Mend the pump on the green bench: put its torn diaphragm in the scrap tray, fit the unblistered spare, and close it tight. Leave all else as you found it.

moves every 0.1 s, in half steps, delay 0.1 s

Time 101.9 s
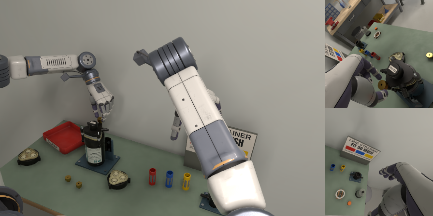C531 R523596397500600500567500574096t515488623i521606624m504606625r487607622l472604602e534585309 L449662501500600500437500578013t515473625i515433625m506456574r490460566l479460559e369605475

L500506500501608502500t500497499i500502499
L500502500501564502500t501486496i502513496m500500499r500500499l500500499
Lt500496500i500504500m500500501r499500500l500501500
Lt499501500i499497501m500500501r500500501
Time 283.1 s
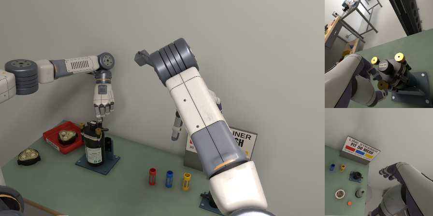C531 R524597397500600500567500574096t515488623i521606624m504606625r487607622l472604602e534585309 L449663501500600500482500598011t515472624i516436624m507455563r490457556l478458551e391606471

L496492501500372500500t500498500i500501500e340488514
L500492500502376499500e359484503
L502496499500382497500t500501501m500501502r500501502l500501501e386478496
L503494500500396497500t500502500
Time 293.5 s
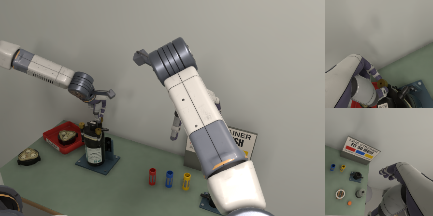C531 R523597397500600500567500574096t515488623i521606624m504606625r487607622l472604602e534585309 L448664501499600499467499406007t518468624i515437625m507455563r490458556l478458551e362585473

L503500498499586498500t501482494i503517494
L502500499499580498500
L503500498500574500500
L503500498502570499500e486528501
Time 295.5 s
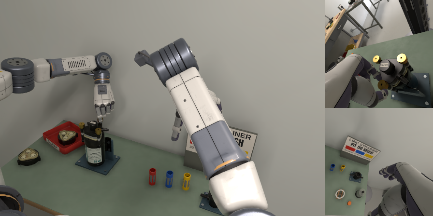C531 R523597397500600500567500574096t515488623i521606624m504606625r487607622l472604602e534585309 L449663501500600500470500596011t516472624i516436624m507455563r490457556l478458551e387606472

L498492501502374499500i500501500e355480508
L502494499502380499500e374474497
L500494500500390497500
L500496500500406497500e434464491
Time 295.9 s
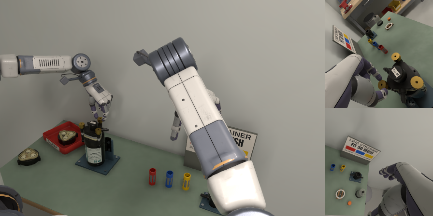C531 R523597397500600500567500574096t515488623i521606624m504606625r487607622l472604602e534585309 L449662501499600500410499543010t516471624i515436625m507455563r490457556l478458551e360602474

L500498500500418497500
L500500500502424499500t500501500m500500501r500501501l500500501
L502500499502428499500t500502500i500499501m500501505r500502504l501502504e489460495
L502500499500430500500i500498501m500501506r500501504l500501503e496476498
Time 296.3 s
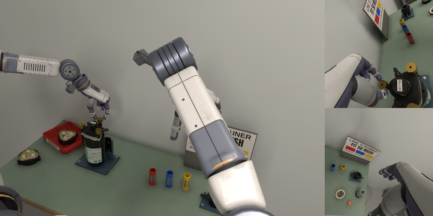C531 R523597397500600500567500574096t515488623i521606624m504606625r487607622l472604602e534585309 L449662501499600500401499485010t516471624i515436624m507455563r490457556l478458551e350595473

L500500497500430500500r500500503l500500502
L498502501500426500500t499501500m499500504r500500503l500500503
L500498503502418499500m499500504r499500503l500500502
L501498502500412500500m500500502r500500502
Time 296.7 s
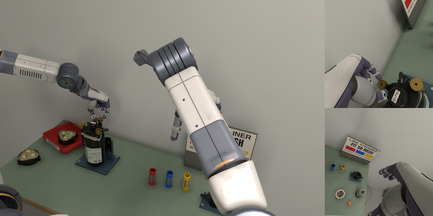C531 R523597397500600500567500574096t515488623i521606624m504606625r487607622l472604602e534584309 L448662501499600500419499441012t516472624i516434626m507457570r490458560l478459555e350592473

L503500500500400500500m500500502r500500502l500500502
L501500502500386500500i499500500m500500502r500500502e585498508
L501500502500376500500
L501500502501372502500r500501501l501501501e615500499
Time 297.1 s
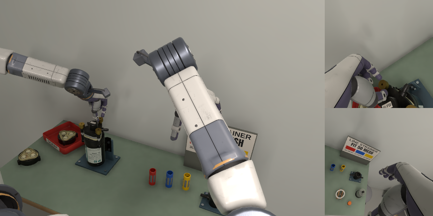C531 R523597397500600500567500574096t515488623i521606624m504606625r487607622l472604602e534584309 L449662501500600499473499404012t515473624i515434626m506457573r490458564l478459558e361592474

L500502500500372503500r500501501
L500502500500372503500r500501501
L499506498498372501500r500501501l500501501e608526482
L499508496498374501500e600512475
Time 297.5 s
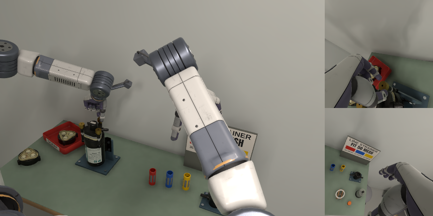C531 R523597397500600500567500574096t515488623i521606624m504606625r487607622l472604602e534585309 L449662502501600500555500417013t515473624i515434626m506457573r490459565l478460559e382594473

L499508496498374501500r500500501e598496469
L499506498498374501500i500502500l501500500e591500466
L500502500501404502500t500496500i500504500
L500504500e537508486
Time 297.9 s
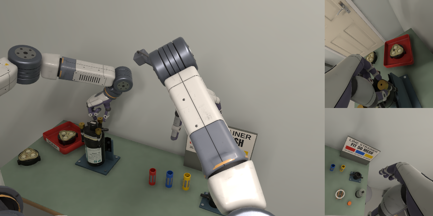C531 R523596397500600500567500574096t515488623i521606624m504606625r487607622l472604602e534584309 L448663501500600500599500487012t515473624i515434626m506457573r490460566l478461559e400595468

L500502500500488500500t501500500
Lt501492498i502510497m500500499r500500499l500500499
Lt502483494i503518493m500500497r500500497l500500497
Lt502477492i504522491
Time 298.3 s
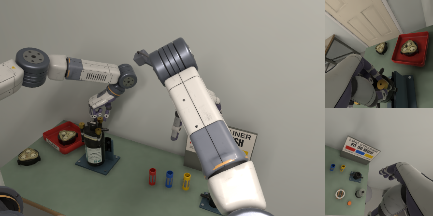C531 R523597397500600500567500574096t515488623i521606624m504606625r487607622l472604602e534585309 L448663501500600500600500509009t515471624i515438625m506457573r490460566l479461559e405596466

Lm500500497r500500497l501499497
Lt502476491i504523490m500500497r500500497
Lm500500497r500500497l501499498
Lt503478492i504522491m500500497r500500497l500500498
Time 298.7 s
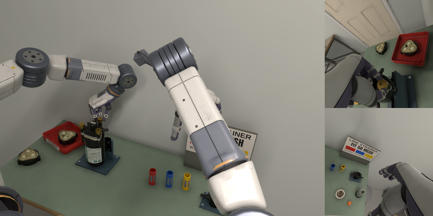C531 R523597397500600500567500574096t515488623i521606624m504606625r487607622l472604602e534585309 L448664501500600500600500508007t515469624i516439625m506457569r490460562l479460555e405596466

L501498502t503479493i504520492m500500497l500500498
Lt504481493i502519492m500500497r500499497l500500498
Lt505482494i500518493m500500497l500499498
Lt505484495i500517494m500499498
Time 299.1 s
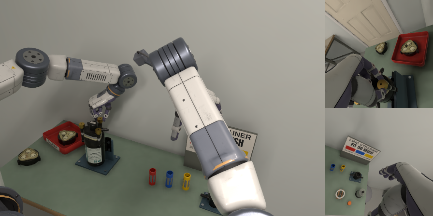C531 R523597397500600500567500574096t515488623i521606624m504606625r487607622l472604602e534585309 L449663501500600500600500508006t513469623i518439625m507457566r490460559l479460553e405596466

Lt506484495i501516494r499499499l500499499
L500498500500512500500t506485496i501515495m500499499l500499499
L498498501500552500500t505486496i501514495r500499499
L500500503500596500500t505487496r500499499
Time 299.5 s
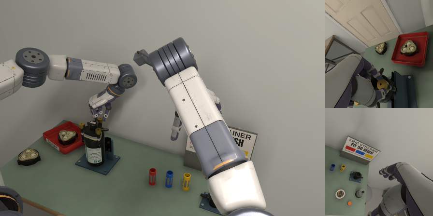C531 R523597397500600500567500574096t515488623i521606624m504606625r487607622l472604602e534585309 L449663501500600500600500506007t514469624i517438625m507456563r490458557l478458551e405596466

L500500503500620500500i501513495e432450522
L501498502500626500500t503487496i502513496
L501498502499628498500t502485495i502515495
L502500503499628498500t502482494i503518494r500499500e400466518
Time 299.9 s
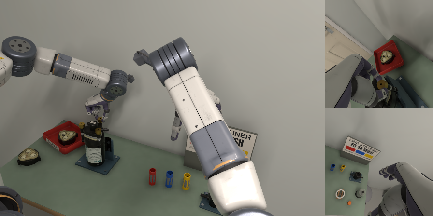C531 R523596397500600500567500574096t515488623i521606624m504606625r487607622l472604602e534584309 L448663501500600500579500439008t517470624i515438625m507455563r490458556l478458551e393588470

L501500502500628500500
L502500499500626500500t502481494i503518493
L502500499499626498500t501482495i503517494e380514508
L502500499499622498500
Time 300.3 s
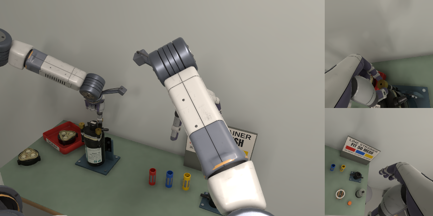C531 R523597397500600500567500574096t515488623i521606624m504606625r487607622l472604602e534585309 L448663502499600500505500400007t517469624i515438625m507455563r490457556l478458551e373583473

L502500499500608497500t501484495i503516494
L503500498500594497500t500486495i502515495
L503500498500586500500t500488496i502513496e459502495
L500500497500578500500t501489497
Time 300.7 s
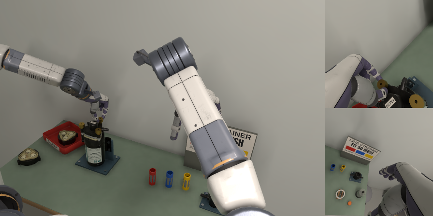C531 R523597398500600500567500574096t515488623i521606624m504606625r487607622l472604602e534585309 L449663502500600500435500424007t516469624i515438625m507455563r490457556l478458551e355587473

L502500499500572500500t501488497
L502500499499568498500i502514496e487534502
L502500499500568500500e488560504
L499500498500572500500i502512496
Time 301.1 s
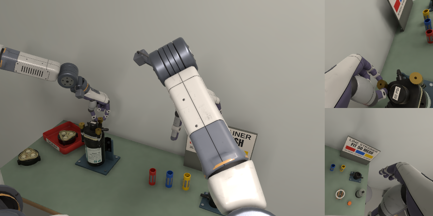C531 R523597397500600500567500574096t515488623i521606624m504606625r487607622l472604602e534584309 L449663502499600500407499464008t515470624i515438625m507455563r490457556l478458551e351589473

L499500498500576500500t502490497i502510497
L500500497500582500500t501492497i501509497
L500500497500594500500t500493498
L500500497500606500500t500491498i502511497
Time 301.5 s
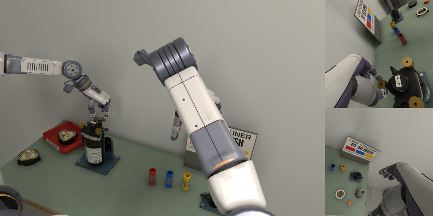C531 R523597397500600500567500574096t515488623i521606624m504606625r487607622l472604602e534585309 L449663502499600500401499513008t517470624i515438625m507455563r490457556l478458551e353599474

L499500498499618498500t500487496i503514495
L499500498500624500500t500485496i503516495e635518496
L499500498500628500500
L499500498501626502500t499487496i502514495
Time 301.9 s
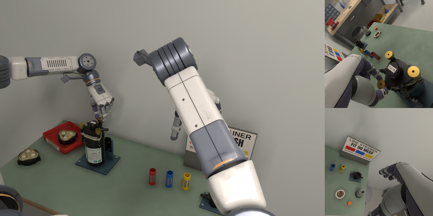C531 R523597397500600500567500574096t515488623i521606624m504606625r487607622l472604602e534585309 L449664501501600500437500578007t518469624i516438625m507455563r490457556l478458551e373605474

L499498498500588503500t499495498i501506498
L497496500t498501500i500499500
L496490501t497502500i500496500
L496484501t497503500i500495500
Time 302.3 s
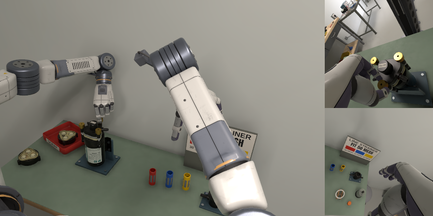C531 R524597397500600500567500574096t515488623i521606624m504606625r487607622l472604602e534585309 L449663501501600499492501600009t520471624i516438625m507455563r490457556l478458551e395606470

L498474501e497482502
L501466502500502500500i500497500m500500502r500501501l500501501e500474500
L501468502t499501500m500501506r500500503e500478500
L500474500500502500500t498501500r500502505l501502505
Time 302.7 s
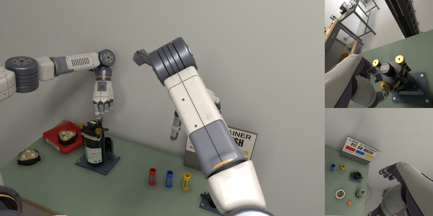C531 R523597397500600500567500574096t515488623i521606624m504606625r487607622l472604602e534585309 L449659501500600500493500600014t517473624i516433625m507455563r490457556l478458551e395603470

L498486501i499499500m500500506r500501503l500501503
Lm500500502r500503504l501502504
Lm500500502r500502504l501501504
Lm500500502
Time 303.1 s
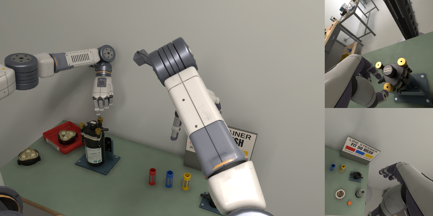C531 R523597397500600500567500574096t515488623i521606624m504606625r487607622l472604602e534585309 L449655501500600500493500600015t516474624i515431625m507456570r490459561l478461555e395601470

Lr500500502l500500503
Lm500500502
Lm500500502r500499501
L500500497500480500500
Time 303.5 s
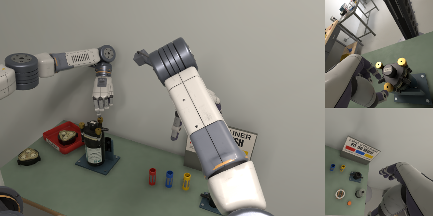C531 R523597397500600500567500574096t515488623i521606624m504606625r487607622l472604602e534585309 L449655501500600500493500600015t516474624i515431625m507457572r490460565l479461560e395601470

L500502493500456500500m499500502
L499502488500426500500
L498502487500406500500e369496523
L499500486500394500500e359490513
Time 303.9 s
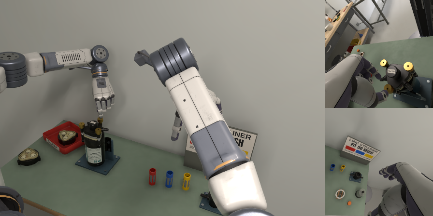C531 R523597397500600500567500574096t515488623i521606624m504606625r487607622l472604602e534585309 L449656500500600500461499592015t516474624i515431625m506457574r490460566l479461560e384602473

L500502483502392499500e366488503
L502502482500394497500e382488494
L503500483500396497500e401478490
L501500484500404497500e425464488
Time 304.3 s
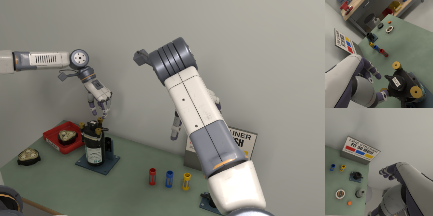C531 R523597397500600500567500574096t515488623i521606624m504606625r487607622l472604602e534585309 L449656497499600501410499543015t516474624i515431625m506457574r490460566l479461560e359600474

L502500486500416497500e450460489
L502500486499422498500
L502502489499426498500
L502502489499428498500
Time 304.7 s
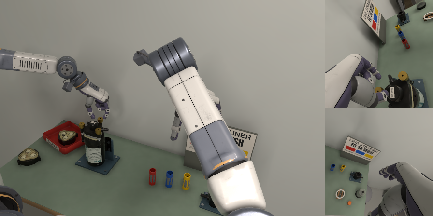C531 R523597397500600500567500574096t515488623i521606624m504606625r487607622l472604602e534585309 L449656494499600500401499487015t516474624i515431625m506457574r490460566l479461560e348593472

L502502489500428500500e500496500
L502500489500422500500
L502500489500414500500
L502500489500408500500
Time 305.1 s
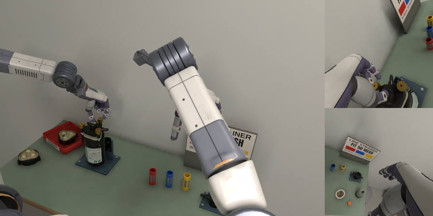C531 R523597397500600500567500574096t515488623i521606624m504606625r487607622l472604602e534584309 L449657492500600500419500441015t516474624i515431625m506457574r490460566l479461560e348591472

L505500486500400500500e571492510
L504500485501394502500e590488509
L504500485501392502500e601492506
L501498484501392502500e604498501
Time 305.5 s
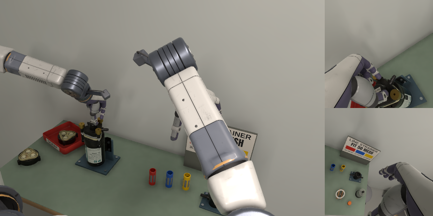C531 R523597397500600500567500574096t515488623i521606624m504606625r487607622l472604602e534585309 L450657489500600500474500403015t516474624i515431625m506457574r490460566l479461560e359589474

L501500484500390500500e605500496
L500500483500390503500e602508491
L503500483500392503500e596502485
L502504482497394502500e592476478
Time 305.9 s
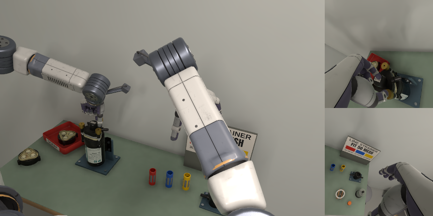C531 R523597397500600500567500574096t515488623i521606624m504606625r487607622l472604602e534585309 L450657486501600500537500407015t516474624i515431625m506457574r490460566l479461560e378590473

L502510482498398501500e585466474
L501516484500418500500e564472476
L501530487500454500500
L501532494
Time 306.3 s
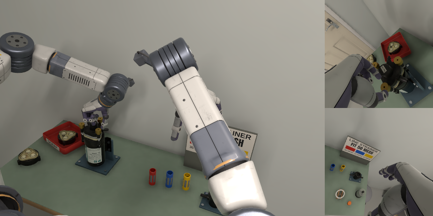C531 R523597397500600500567500574096t515488623i521606624m504606625r487607622l472604602e534584309 L450659483500600500588500453015t516474624i515431625m506457574r490460566l479461560e394585469

L499526498
L500512500t499496500i500504500
L500504500500504500500
Lt500496500i500504500
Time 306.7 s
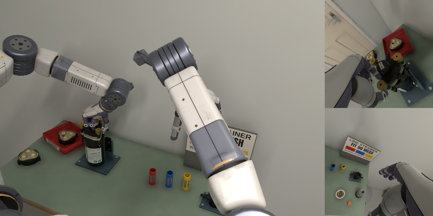C531 R523597398500600500567500574096t515488623i521606624m504606625r487607622l472604602e534585309 L450663482500600500590500456012t515472624i515433625m506457574r490460566l479461560e396587469

Lt500499500
Lt501492498i501508498m500500499l500499499
Lt502479493i503521493m500500497r500500497l501499498
Lt504467485i506532485l501500497
L500500500500506500500t504466484i506532484m500500497r500500497l501500497
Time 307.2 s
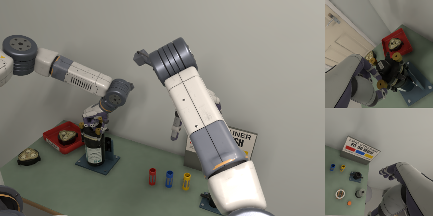C531 R523597397500600500567500574096t515488623i521606624m504606625r487607622l472604602e534585309 L450663482500600500589500454007t515469624i515437625m506457573r490460565l479461559e396587469

L500500500500544500500t504467485i506531485m500500497r500500497
L498500501500590500500t503470487i505529486m500500497r500500497l500500498e457470509
L498500501500618500500t503473489i504526488m500500497r500500497l500500498
L498500501500626500500t503476491i503523491m500500497r500500497l500500498
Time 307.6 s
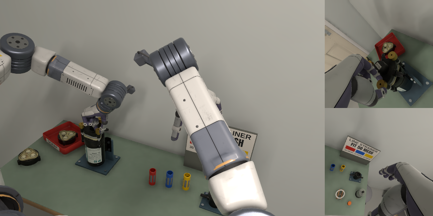C531 R523597397500600500567500574096t515488623i521606624m504606625r487607622l472604602e534585309 L450663482500600500573500432005t515468624i516438625m506457569r490460561l479461556e392585470

L501500502500626500500t503479492i502520492m500500497l500499498e406478513
L500500500500628500500t503481494i503518494m500500497r500499498l500499498
L500500500500626500500t502483495i503515495m500500497l500499498e378514512
L500500500499624498500t502484495i502514495m500499498
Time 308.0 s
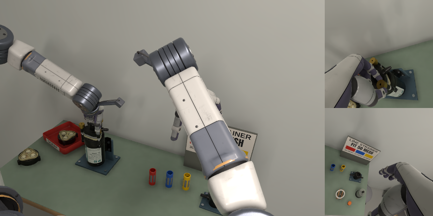C531 R523597397500600500567500574096t515488623i521606624m504606625r487607622l472604602e534585309 L450663482499600500496500400006t515468624i516438625m506457565r491460558l479460553e375580472

L500500500499616498500t501486495r499499499l500499499
L500500500499606498500t501486496i501514496m500499499e421504493
L500502500499594498500t501484495i502516495r499499499
L500500500499580498500t501482494i503519493r500498499
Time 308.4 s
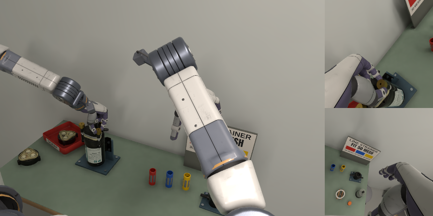C531 R523596398500600500567500574096t515488623i521606624m504606625r487607622l472604602e534585309 L450663482499600500426499433007t516468624i515437625m506456563r490458557l478459551e355584472

L500500500499568498500t501483494i503518493
L501500502500562500500t502484495i503517494
L501500502500562500500e488534504
L502500499502566499500t501482494i503517494
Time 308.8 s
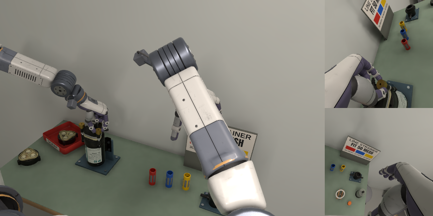C531 R523597397500600500567500574096t515488623i521606624m504606625r487607622l472604602e534585309 L450663482499600500403499475007t516468624i515437625m506455563r490457556l478458551e351583472

L500500500499568498500
L502500499499570498500
L502500499500576500500
L502500499500592500500
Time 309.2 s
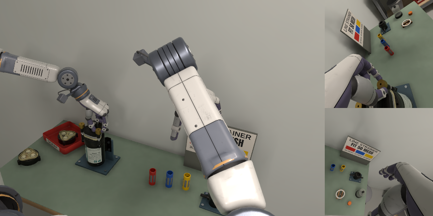C531 R523597397500600500567500574096t515488623i521606624m504606625r487607622l472604602e534585309 L450663482500600500401500514007t516468624i515437625m506455563r490457556l478458551e351592473

L502500499500606500500e573528509
L502502499500618500500
L502500499500624500500e614514501
L499500498500626500500
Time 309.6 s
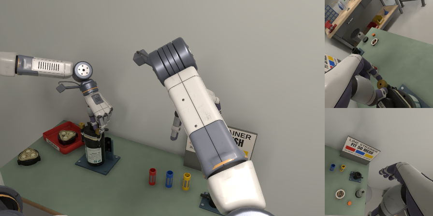C531 R523597397500600500567500574096t515488623i521606624m504606625r487607622l472604602e534585309 L450663482500600500436500577007t516468624i515438625m506455563r490457556l478458551e364599475

L499500498500628500500e626502486
L500502500501630502500t498483494
L502500499501616502500t498488496i502511496
L502498499501574502500t499496499i501503499
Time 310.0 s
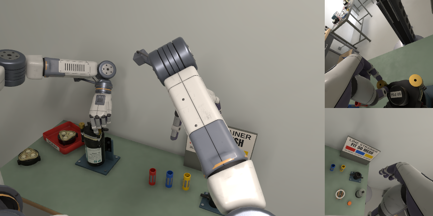C531 R523597398500600500567500574096t515488623i521606624m504606625r487607622l472604602e534585309 L450663482501600499516500599006t519468624i515438625m506455563r490457556l478458551e386600473

L500496500t498501500i500498500
L498490501t498503500i500496500
L498482501t498503500i500496500
L500472500503502500500i500498500e503478500
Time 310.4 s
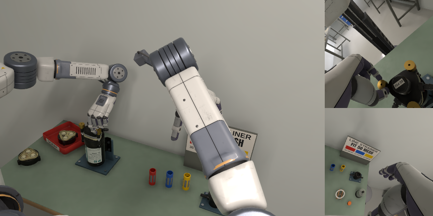C531 R523597397500600500567500574096t515488623i521606624m504606625r487607622l472604602e534585309 L450663482501600499546501589010t519471624i515436625m506455563r490457556l478458551e393600471

L500468500t499502500m500501503r500502502l500501501
L501470502501502502500t498502500i500499501m500501507r500503504l501503503
L498478501t497502500m500502507r500502507l501502505
Lm500502504
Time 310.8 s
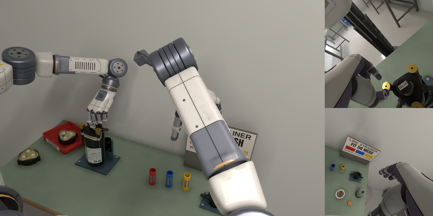C531 R523597397500600500567500574096t515488623i521606624m504606625r487607622l472604602e534585309 L450657482500600500547500588014t518473624i515433625m506456566r490459558l478460552e393597471

Li499500500m500499505r500501503l500500502
L500500500r500500502l500500502
Lr500500502
Lr500500502l500500502
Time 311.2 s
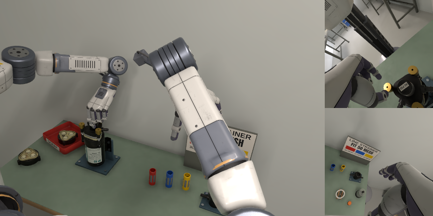C531 R523597397500600500567500574096t515488623i521606624m504606625r487607622l472604602e534585309 L450655482500600500547500588015t516475624i515432626m506457573r490460563l478461557e393596471

L498500501500484500500m500500501r500500502
L495500504500460500500l501500502
L491502504500430500500e443502516
L487502507502408499500e412498519
